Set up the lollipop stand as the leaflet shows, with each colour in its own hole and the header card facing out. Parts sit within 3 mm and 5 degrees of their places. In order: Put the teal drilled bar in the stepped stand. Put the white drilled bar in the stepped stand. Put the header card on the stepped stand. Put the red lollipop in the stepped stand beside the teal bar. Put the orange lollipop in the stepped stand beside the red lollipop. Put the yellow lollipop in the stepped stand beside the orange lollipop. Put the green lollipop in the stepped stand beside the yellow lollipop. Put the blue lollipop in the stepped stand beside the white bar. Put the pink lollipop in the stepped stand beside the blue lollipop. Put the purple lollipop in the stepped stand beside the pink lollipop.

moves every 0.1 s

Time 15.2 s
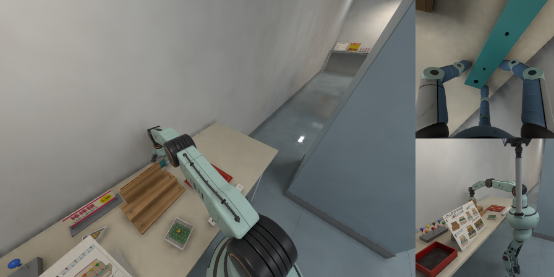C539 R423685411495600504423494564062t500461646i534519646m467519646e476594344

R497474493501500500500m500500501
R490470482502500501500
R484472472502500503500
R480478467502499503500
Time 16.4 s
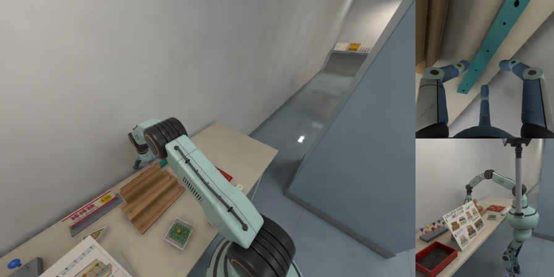C539 R408672390488599510423484562062t500461646i534519646m467519647e471568331

hold
R499510501500501500500
R498520501
R498525502
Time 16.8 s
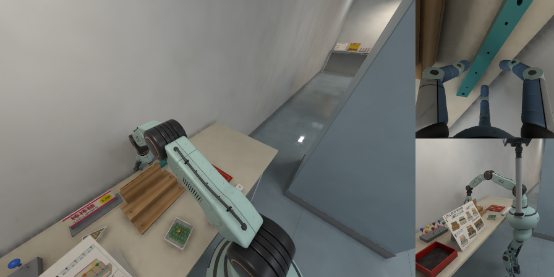C539 R408675390488599510423484562062t500461646i534519646m467519647e470571331

R498525502
R498521502
R498515502
R499508501
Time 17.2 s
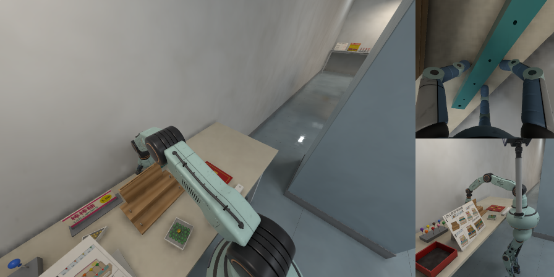C539 R407685391488599510423484562062t500461646i534519646m467519647e468578333

hold
hold
Rt500505501i495498501m506497500
Rt500511501i490495501m510494500
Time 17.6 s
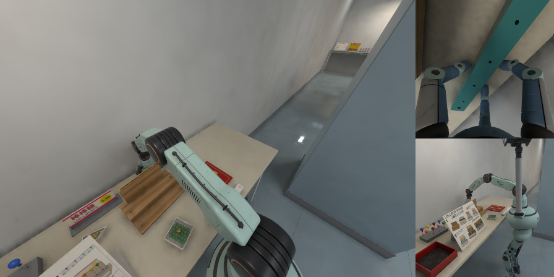C539 R407686391488599510423484562060t500462646i533519646m468519647e468578333

Rt500511500i491495500m505497499
Rt500501500i495497500m505497500
Rt500504498i498497498m504496498
Rt500508497i494495497m508493497
Rt500509497i494495497
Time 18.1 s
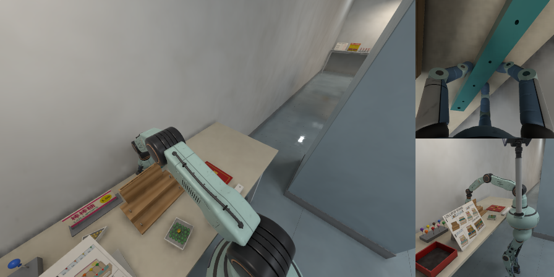C539 R407686391488599510423484562045t500467647i525516646m475516646e468578333

hold
Rt500508498i497495499m504494498
Ri498495499m503494499
R500498500
R500495500
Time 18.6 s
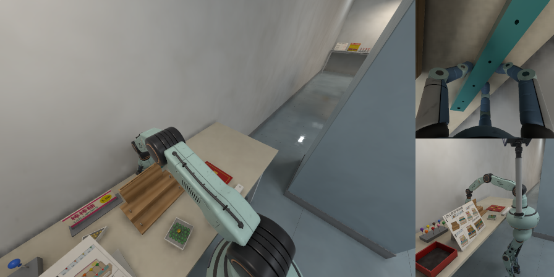C539 R407686391488599510423484562043t500467647i523515646m477515646e468578333

R500491500
R500482500i499494499m502493498
R502471500
R507460500
